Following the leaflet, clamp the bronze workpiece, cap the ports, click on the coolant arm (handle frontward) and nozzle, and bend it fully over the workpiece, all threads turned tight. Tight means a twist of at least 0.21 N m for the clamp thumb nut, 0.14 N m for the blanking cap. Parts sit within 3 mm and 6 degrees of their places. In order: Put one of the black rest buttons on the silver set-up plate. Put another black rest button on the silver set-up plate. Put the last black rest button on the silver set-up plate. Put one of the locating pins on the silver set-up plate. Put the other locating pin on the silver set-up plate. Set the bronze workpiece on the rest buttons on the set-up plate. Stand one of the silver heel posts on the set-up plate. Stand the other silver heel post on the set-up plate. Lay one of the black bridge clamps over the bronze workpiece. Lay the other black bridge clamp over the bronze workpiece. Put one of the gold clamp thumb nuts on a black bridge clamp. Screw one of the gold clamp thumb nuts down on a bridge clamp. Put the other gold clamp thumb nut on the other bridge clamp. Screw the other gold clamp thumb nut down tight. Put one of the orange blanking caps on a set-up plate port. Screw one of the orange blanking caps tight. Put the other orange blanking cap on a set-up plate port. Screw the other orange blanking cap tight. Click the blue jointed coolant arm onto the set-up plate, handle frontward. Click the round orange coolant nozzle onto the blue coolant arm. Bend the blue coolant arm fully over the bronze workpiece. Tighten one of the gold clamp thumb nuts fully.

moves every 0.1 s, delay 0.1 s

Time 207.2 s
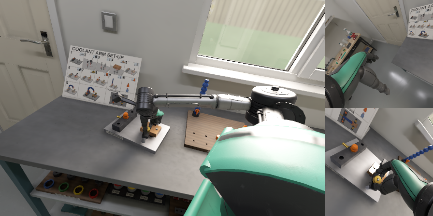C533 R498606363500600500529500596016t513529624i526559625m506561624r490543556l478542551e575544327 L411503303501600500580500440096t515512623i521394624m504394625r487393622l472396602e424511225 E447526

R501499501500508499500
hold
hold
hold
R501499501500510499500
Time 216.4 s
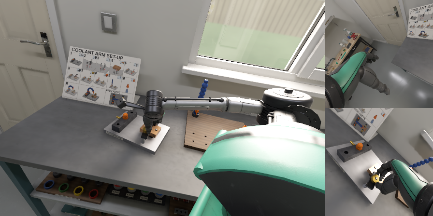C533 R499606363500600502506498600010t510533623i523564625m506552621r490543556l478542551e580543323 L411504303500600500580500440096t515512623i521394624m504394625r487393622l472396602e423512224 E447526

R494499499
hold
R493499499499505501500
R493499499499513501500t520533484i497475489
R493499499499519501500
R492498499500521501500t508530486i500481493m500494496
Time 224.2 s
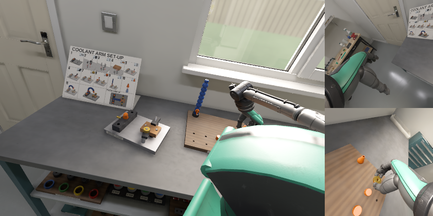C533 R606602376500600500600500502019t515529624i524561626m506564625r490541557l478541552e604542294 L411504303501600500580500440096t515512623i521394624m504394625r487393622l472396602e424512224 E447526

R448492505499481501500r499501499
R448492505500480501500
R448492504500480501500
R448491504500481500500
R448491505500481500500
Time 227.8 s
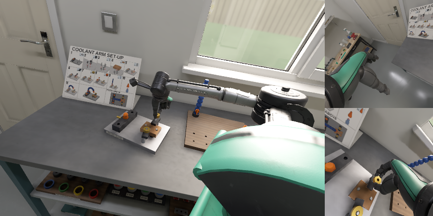C533 R506601385498600500525501597019t515529624i524561625m506564625r490543556l478542551e578543325 L411503303501600500580500440096t515512623i521394624m504394625r487393622l472396602e424511224 E447526

R500501500
hold
R500500499
hold
hold
hold
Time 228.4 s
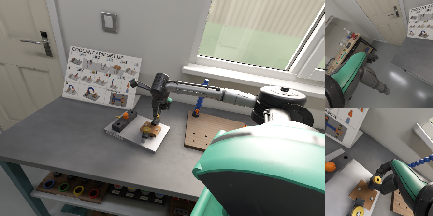C533 R506602385498600500525501597019t515529624i524561625m506564625r490543556l478542551e578543325 L411503303501600500580500440096t515512623i521394624m504394625r487393622l472396602e424511224 E447526

R500502500
R500504500
R500505500
R500503500
R500502499
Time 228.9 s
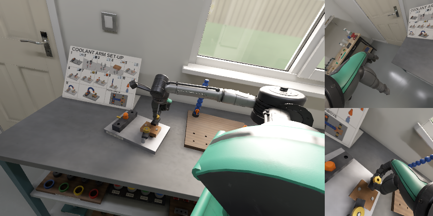C533 R506603385498600500525501597019t515529624i524561625m506564625r490543556l478542551e578543325 L411503303501600500580500440096t515512623i521394624m504394625r487393622l472396602e424511224 E447526

R500501499
hold
hold
R501500499500506500500t502515496i498491497m500493498
R501500500500512500500t502516496
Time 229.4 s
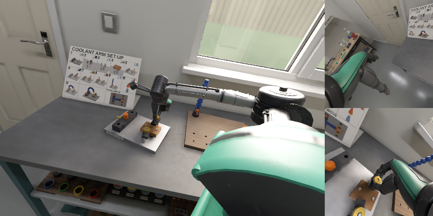C533 R506604385498600500525500597019t515529624i524561625m506564625r490543556l478542551e578543325 L411503303501600500580500440096t515512623i521394624m504394625r487393622l472396602e424511224 E447526

R500500500500515500500
R500500499500516500500
R501500499500516500500
R501500499500516500500
R501500499500517500500
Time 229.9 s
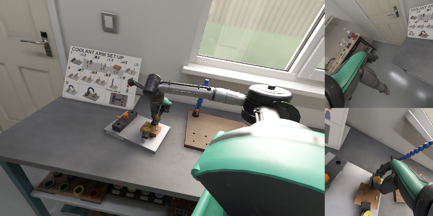C533 R506604385498600501549500587018t515529624i524561625m506564625r490543556l478542551e573544329 L411504303501600500580500440096t515512623i521394624m504394625r487393622l472396602e424511224 E447526

R500500499500517500500
R500500499500517500500
R500500499499517500500e486499507
R500500499499517500500
R500500499500517500500
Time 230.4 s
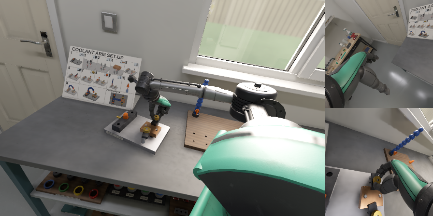C533 R506604385498600501573501568018t515529624i524561625m506564625r490543556l478542551e566545332 L411504303500600500580500439096t515512623i521394624m504394625r487393622l472396602e424512224 E447526

R501500499500517500500
R500500499500517500500
R500500499499517500500
R500500499500517500500
R500500498500517500500
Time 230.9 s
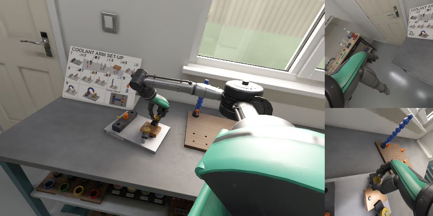C533 R507604386499600501590501544018t515529624i524561625m506564625r490543556l478542551e559545335 L411504303501600500580500440096t515512623i521394624m504394625r487393622l472396602e423512224 E447526

R500500498500517500500
R500501499499517500500
R500501499499517500500
R500500498500517500500
R500501498500516501500e491498502
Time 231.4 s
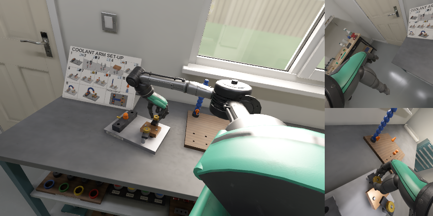C533 R507604386500600502599500515018t516529624i524561626m506564625r490543556l478542551e553547336 L411504303500600500580500440096t515512623i521394624m504394625r487393622l472396602e424512224 E447526

R500501498500516501500
R500500499500515500500e490492502
R500500499500515500500
R500500499500514500500e492492501
R500500499500510500500
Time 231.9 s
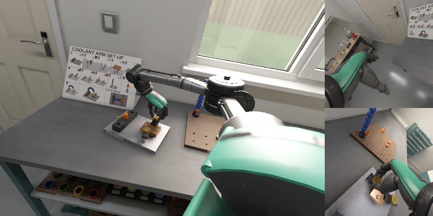C533 R507604386500600502599500488018t516529624i524561625m506564625r490543556l478542551e548545337 L411504303501600500580500440096t515512623i521394624m504394625r487393622l472396602e424512224 E447526

R500500499t500516495m500493497
hold
hold
R500501499499499501500t500508498i499495499m500497499
R500502500498498501500t500501500i500501500m499500500
Rt500499500m500501500
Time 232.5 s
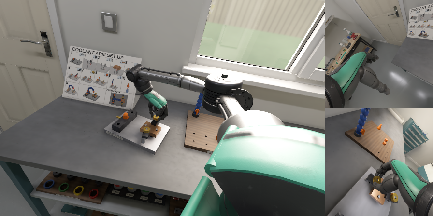C533 R507604386500600501598501482019t516528624i524561626m506564625r490543556l478542551e546543338 L411504303501600500580500440096t515512623i521394624m504394625r487393622l472396602e424512224 E447526

R500503500499495500500t500499500i500502500m500502500
R500502501500485500500t500498500i500502500m500502500
R501500501500472500500t500498500i500503500m500503500
R501499501500458500500t499495500i500508500m500506500r500498503l501498502
R501499501500449500500i500507500m500504500r500499503l500499503
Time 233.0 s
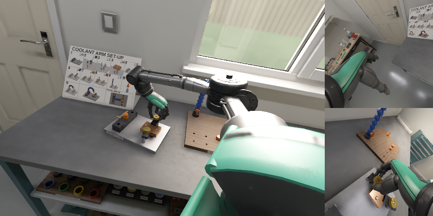C533 R507605386500600500600500510026t516525625i524565626m506567625r490543556l478542551e550543337 L411504303501600500580500440096t515512623i521394624m504394625r487393622l472396602e424511224 E447526

R500499501501444500500r500498506l501498506
R500499501501443500500t499500500i500501500r500500504l500500504
R500499500500443500500r500499503
R500499500500443500500t500501500r500500502l500500502
R500499501500443500500r500500502
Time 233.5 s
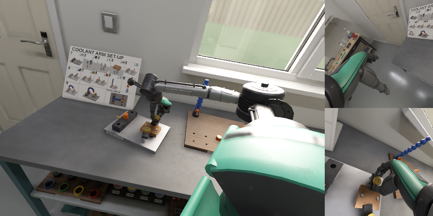C533 R507605386500600499548500588033t515522625i524571626m506570625r490541562l478540557e570544330 L411504303501600500580500439096t515512623i521394624m504394625r487393622l472396602e424512224 E447526

R501500501500443501500r500500502e539504471 Le500500501
R501499501500444501500r500500502l500500501
R500500500500445501500
R500500500500449501500
R500499501500453502500r500499501l501499501
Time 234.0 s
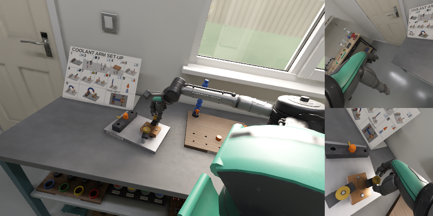C533 R506605386502600500453501588033t515522625i524571626m506570625r490541565l478540559e587545318 L411504303501600500580500439096t515512623i521394624m504394625r487393622l472396602e423512225 E447526

R500499501500456502500
R501499501500457501500
R500499501499456501500
R499499501499453501500
R498499500499449501500
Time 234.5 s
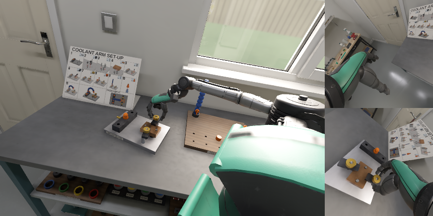C533 R507605386501600500405501530033t515522625i524571626m506570625r490540566l479539560e586545319 L411504303500600500580500440096t515512623i521394624m504394625r487393622l472396602e423512225 E447526

R499499499500446501500
R499499499500444500500
R499500499500442500500
R499500499499442499500
R500500499499442499500e436499521
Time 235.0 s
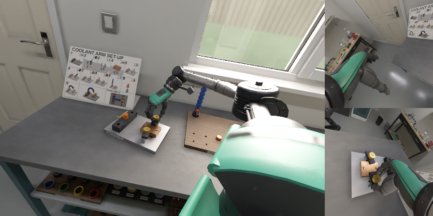C533 R506605386499600501421500439033t515522625i524571626m506570625r490540566l479539560e567544332 L411504303500600500580500440096t515512623i521394624m504394625r487393622l472396602e423512224 E447526

R500500498499443499500
R500498499500449499500
R500499499500458498500e460498504
R501499499500472498500
R500499500500486499500
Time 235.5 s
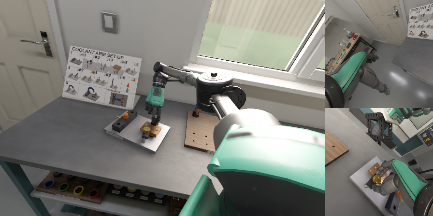C533 R507605386499600500495500400033t515522625i524571626m506570625r490540566l479539560e541543338 L411503303501600500580500440096t515512623i521394624m504394625r487393622l472396602e424512224 E447526

hold
R501500500500499499500
hold
hold
hold
R500499499500501500500t500504500i500495500m500497501
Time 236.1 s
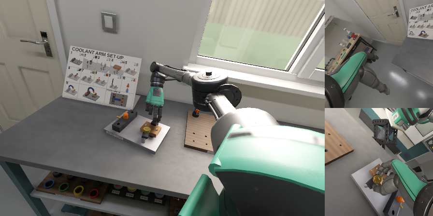C533 R507605386500600500502500400033t515522625i524571626m506570625r490540566l479539560e538543338 L411503303501600500580500440096t515512623i521394624m504394625r487393622l472396602e424512224 E447526

R500499499500502499500t500506500i500494500m500496501
R501500499i500494500m500495500
R501500499500502499500t500505500i500493500m500494500
Rt500500499i500493500m500494500
R501499499500504500500i500495500m500494500
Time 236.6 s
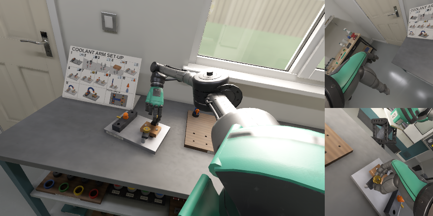C533 R507605385501600500500500400022t515526625i524563626m506564626r490540566l479539560e539543338 L411503303501600500580500440096t515512623i521394624m504394625r487393622l472396602e424512224 E447526

R501500499500515500500t500506499i499496499m500498499
R500500500501528500500t501514498i498495498m500497498r500500498l500501498
R500500501501543500500t502520495i498493497m500494496r500500497l501500497
R500499501501553501500
R500499501501558501500t502513497i499493498r500500497l501500497
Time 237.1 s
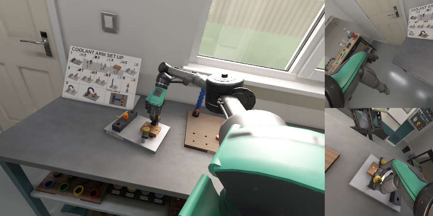C533 R507605385502600500456501410019t514529624i524562626m506564626r490540564l479539558e548543338 L411503303501600500580500439096t515512623i521394624m504394625r487393622l472396602e424512224 E447526

R500499501501559501500t502513496i499492497r500500497
R500499502501559501500t502515496i498490497m499490496l500500498
R501499502501558501500t502517495r500500497l500500498
R501499502501556501500l500500498e544505470
R501499503502554501500r500501497l500501498
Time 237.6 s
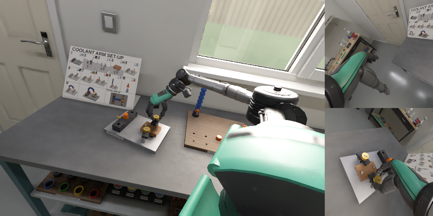C533 R507605385502600499401502490019t516529624i524562626m506564625r490540560l479539554e576544327 L411503303501600500580500440096t515512623i521394624m504394625r487393622l472396602e424512225 E447526

R502499503502550501500l500501498e527505477 Le500500501
R502499503502547500500
R502499503502546500500t499516495i498489496r500501498l500501499
R502500502502546500500
R502499503502545500500
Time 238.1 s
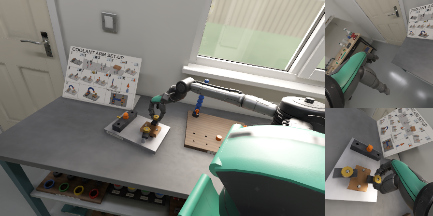C533 R507605385501600499427501568019t517529624i524562626m506563625r490541557l478541552e588545317 L411503303501600500580500439096t515512623i521394624m504394625r487393622l472396602e424512225 E447526

R502499503502548499500t499517495r499502499l500501499
R503499503501552499500
R503499503501556499500
R503499502501558499500
R503499502501559498500
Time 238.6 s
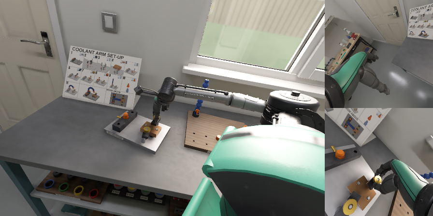C533 R507605385499600499506501600019t515528625i524561625m506563625r490543556l478542551e583544322 L411503303501600500580500440096t515512623i521394624m504394625r487393622l472396602e424512225 E447526

R503499501501559498500i498492498
R503499500501560498500e452498525
R503499499501560498500
R503499499500555498500
R502499499500546499500
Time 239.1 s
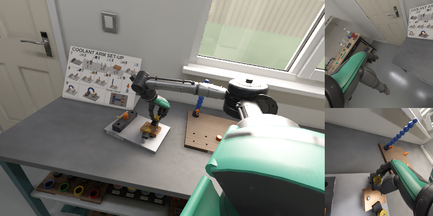C533 R507605386500600501588500547019t514528625i524561626m506562625r490543556l478542551e562543334 L411504303501600500580500439096t515512623i521394624m504394625r487393622l472396602e424512225 E447526

R502499499500533499500e476499506
R502499498499517499500
hold
hold
R501499499500499499500t501515496i499494498m500494498
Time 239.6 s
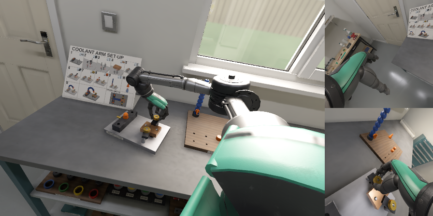C533 R507605385500600500600500510019t514528625i524561626m506562625r490543556l478542551e551543337 L411504303501600500580500440096t515512623i521394624m504394625r487393622l472396602e424512224 E447526

R501499499500498499500t500506499i500498499m500498499
R500498499t500499500i500501500m500501500
R500498500500496500500t500499500i500501500
R500499500500485500500t500498500i499502500m500502500
R500499500500471500500t500498500i500502500m500502500
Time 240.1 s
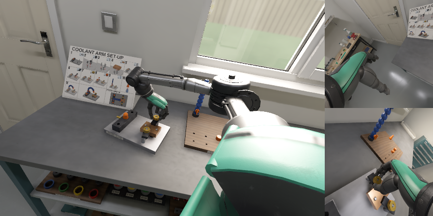C533 R507605386501600500599499514023t514525625i524562626m506564625r490543556l478542551e551543337 L411504303501600500580500439096t515512623i521394624m504394625r487393622l472396602e424512225 E447526

R500499500499456499500t500496500i500506500m500505500r500500501l500500501
R500499500499447500500t500495499i500508500m500506500r500498504l500498504
R500499500500442500500t501498500r500499503l500499503
R501499500500441500500t501500500r500498506l501499504
R500500500500441500500r500500504
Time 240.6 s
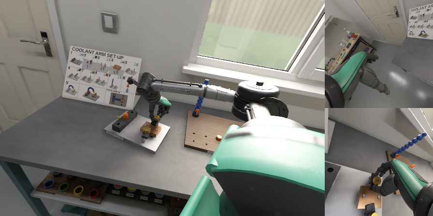C533 R507605386501600500556500583035t515521625i524570626m506571625r490542559l478541554e567544332 L411504303501600500580500439096t515512623i521394624m504394625r487393622l472396602e424512225 E447526

R500500500500442500500m501500500r500500504l501498504
R500500500500442500500t500501500r500500502e536502473
R501499500499443501500r500500502l501499503
R501500499499448501500r500500502
R501499500499453501500r500500502
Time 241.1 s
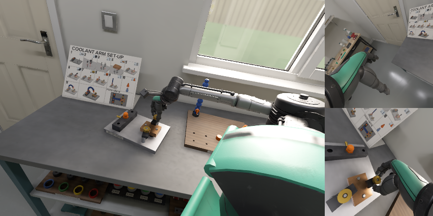C533 R507604385502600499460501592033t515522625i524571626m507571625r490541564l479539559e586544319 L411503303501600500580500439096t515512623i521394624m504394625r487393622l472396602e424512225 E447526

R500499500499456501500l500500501
R500499501499457501500r500499501
R500500501499457501500
R500500500499454501500
R499499499499450501500
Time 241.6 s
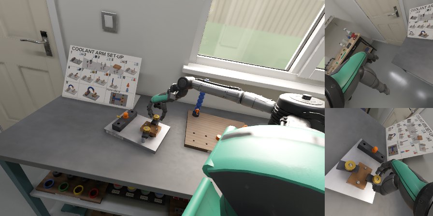C533 R507605385502600500407502538033t515523625i524571626m507571625r490540566l479539560e587543318 L411503303501600500580500439096t515512623i521394624m504394625r487393622l472396602e424512225 E447526

R499499499499447501500
R499499500499444501500
R500500500499442500500e449497531
R499500499499441500500
R499499499499440499500
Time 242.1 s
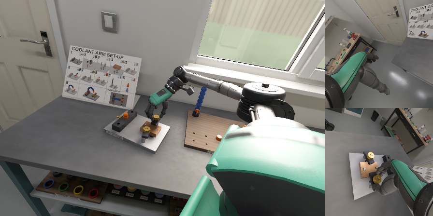C533 R507605385500600501416501446033t515523625i524571626m507571625r490540566l479539560e570544330 L411503303500600500580500440096t515512623i521394624m504394625r487393622l472396602e424512225 E447526

R500501498498440499500e434500518
R500499499498444499500
R500498499499453498500
R500500499500466498500
R501500499500482498500
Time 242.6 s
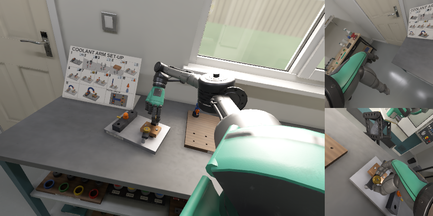C533 R507605385500600500492500400033t515523625i524571626m507571625r490540566l479539560e543544338 L411504303501600500580500440096t515512623i521394624m504394625r487393622l472396602e424512225 E447526

hold
R500500500500499499500
R500500500
Rt500503500i500497500m500498500
Rt500506500i500494500m500495500
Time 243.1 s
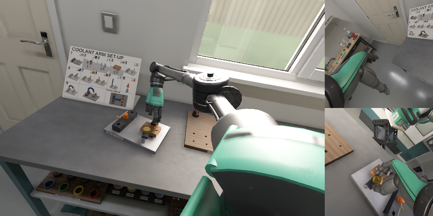C533 R507605385501600500502500400033t515523625i524571626m507571625r490540566l479539560e539544338 L411504303501600500580500440096t515512623i521394624m504394625r487393622l472396602e424512225 E447526

R501499500500501500500t500506500i500494500
R501499500500502500500t500506500i500494500m500495500
R500499500500502500500t500501500i500494500m500495500
R500500499500502500500i500494500m500495500
R500500499500503500500t500504499i500498499m500499499
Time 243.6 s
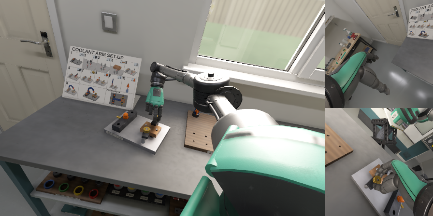C533 R507605385501600500500500400022t515527625i524563626m507565626r490540566l479539560e539544338 L411504303501600500580500439096t515512623i521394624m504394625r487393622l472396602e424512225 E447526

R500500500500512500500t501512497i499496498m499497498r500500499l500500499
R500500500500525500500t502519495i499495498m499495498r500500497l501500497e518497499
R500500500501540500500t503521494i499492498m499492497
R500499500501551500500i499492497r500500497
R500499500501557501500i498491497r500500497l501501497
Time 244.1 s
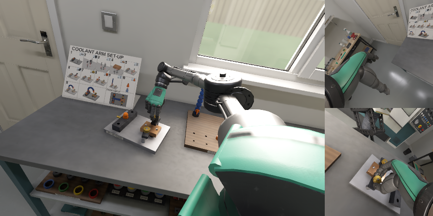C533 R507605385502600500460501408019t514529625i524562626m506564625r490540564l479539557e546543338 L411503303501600500580500440096t515512623i521394624m504394625r487393622l472396602e424512225 E447526

R500499500501559501500
R500499501501560501500r500500497
R500499501501560501500r500501497l500500498
R501499501502557501500
R501499501502554501500t502518494r500501497l500500498
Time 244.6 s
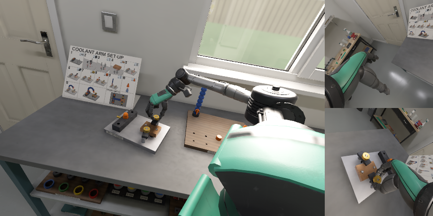C533 R507605385502600499401502486019t515529625i524562625m506564625r490540559l479540554e575544327 L411503303501600500580500439096t515512623i521394624m504394625r487393622l472396602e424512225 E447526

R501499502502550501500e528503477
R501499502501547501500
R501499502501545500500t501518495m500491497r500501499l500501499
R501499502501544500500
R501499502501545500500
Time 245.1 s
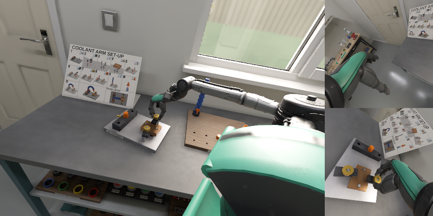C533 R507604385501600499424502565019t516529625i524563625m506564625r490541557l479540552e589543317 L411502302501600500580500439096t515512623i521394624m504394625r487393622l472396602e425511225 E447526

R501499502501547500500t500518494m500492497r499501499l500501499
R501499502501551500500
R501499502501555500500
R501499502501557500500
R501499502501559499500e460502529
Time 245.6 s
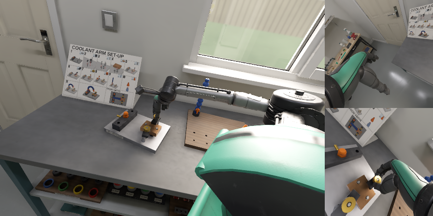C533 R507604385500600499500501600019t515528625i524562625m506563625r490542556l478542551e585542321 L411502303501600500580500439096t515512623i521394624m504394625r487393622l472396602e425511225 E447526

R501499501501559499500
R501499500500560499500e451497527
R501499500500559499500t501520494i499494498m500494497
R501498500500557499500
R501499499500549499500
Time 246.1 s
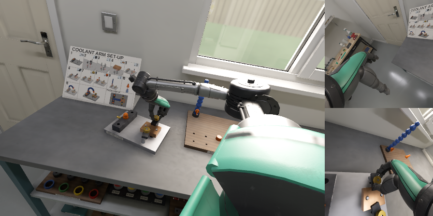C533 R507605386500600501585500553019t513528624i524561625m507564625r490542556l478542551e563543334 L411504303501600500580500440096t515512623i521394624m504394625r487393622l472396602e424512225 E447526

R501499498499538499500
R501499498499522500500t505520495m499492497
hold
R501499499
hold
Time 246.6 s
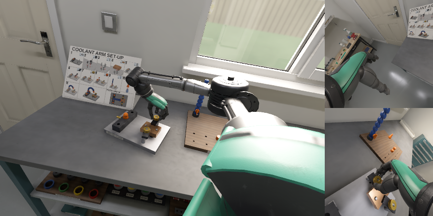C533 R507605386501600500600499510019t514529625i524561625m506564625r490542556l478542551e551545337 L411504303501600500580500440096t515512623i521394624m504394625r487393622l472396602e424512225 E447526

Rt503518495i499493498
Rt501509498i499496499m500496499
R500499500500499500500t500499500i500501500m500501500
R500499500500498500500
R500499500500497500500t500499500i500502500m500502500
R500500500499490500500t500499500i500502500m500502500
R499500500499477500500t500497500i500504500m500504500
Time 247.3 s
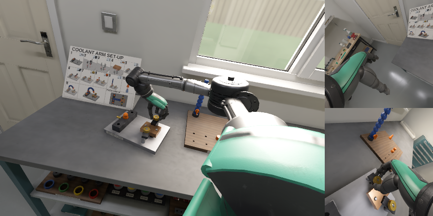C533 R507605386501600500599499512023t514526625i524563625m506565625r490542556l478542551e551545337 L411504303501600500580500440096t515512623i521394624m504394625r487393622l472396602e424512225 E447526

R500499500500462500500t501494499i500507500m500505500r500498503l500499501
R500499500500450500500t501496499r500498506l501498505
R500499500500444500500t501498500m500502500r500498506l500499504
R500499500500442500500t501501500r500500503l500499503
R500499500500441500500r500500502l501498503
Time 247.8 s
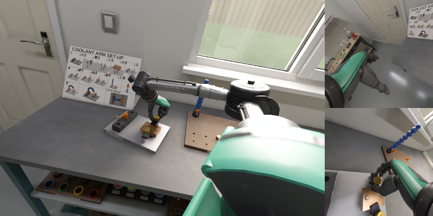C533 R507605386501600500570500571034t514521624i524570625m506571625r490540561l478540555e565544333 L411504303501600500580500439096t515512623i521394624m504394625r487393622l472396602e424512225 E447526

R500500499499441500500r500500502l501498503
R500500499499442500500e540500472
R500499499499443501500r500500502
R500500499499446501500r500500502l500501501
R501499500500451501500e515501487
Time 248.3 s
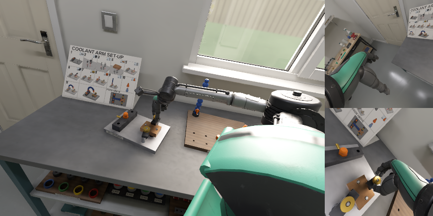C533 R506604385502600499476501597033t515522624i524570625m506571625r490540564l479538558e585543320 L411503303501600500580500440096t515512623i521394624m504394625r487393622l472396602e424511225 E447526

R501499500500455501500
R501499500499457502500l501500501
R501502500498457501500
R500500501498456501500
R499499500499452501500
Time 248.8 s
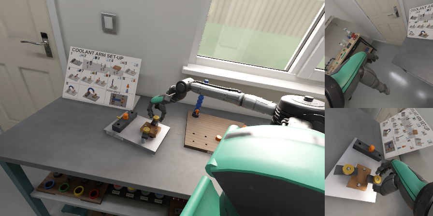C533 R506606385502600500413502550033t515523624i524570625m506571625r490540566l479539559e587544318 L411504303500600500580500440096t515512623i521394624m504394625r487393622l472396602e423512225 E447526

R499499499499448501500
R500499499499445501500
R500499499499442500500
R499500500499441500500
R499500499498441499500e437498527
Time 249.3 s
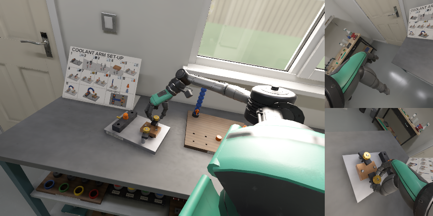C533 R507605385501600501407501463033t515523624i524570625m506571625r490540566l479539559e572544329 L411504303500600500580500440096t515512623i521394624m504394625r487393622l472396602e423512225 E447526

R500500499498441499500
R500498500499442499500
R500499499499449499500
R500499499499459499500
R500500499499476498500
